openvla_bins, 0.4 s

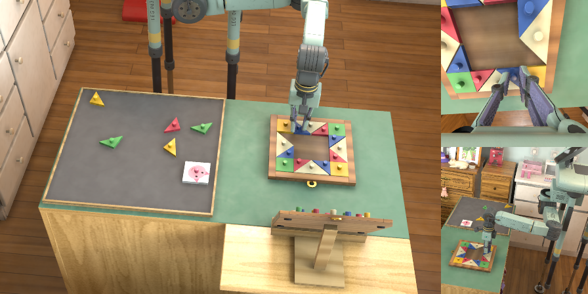R 230 -68 1727, -3 66 75, -99 -14 9, 19. Base. Camera 2022, 3 -66 -75

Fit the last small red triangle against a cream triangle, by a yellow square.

128 119 118 128 128 128 40 128 128 128
